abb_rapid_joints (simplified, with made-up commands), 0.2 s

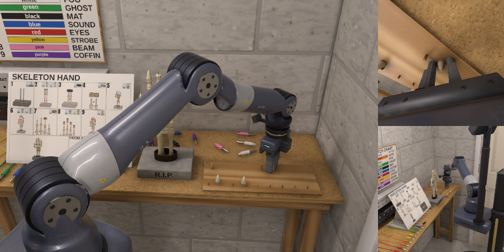R joints 36 71 40 0 69 -106, 579 -372 20, 0 0 -100, 94 -34 0, 25. Torso joints 508. Base. Camera -329 -404 674, 82 28 -50, 31 -95 -1
MoveAbsJ [35.7,70.6,40.2,0.3,69.1,-105.9], v10, fine, tool0;
g_MoveTo 24.7;
Set_torso [507.7];
Set_base [0.0,0.0,0.0];

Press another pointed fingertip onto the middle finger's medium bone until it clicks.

MoveAbsJ [35.7,70.6,40.3,0.3,68.9,-105.9], v10, fine, tool0;
Set_base [0.0,0.2,0.0];
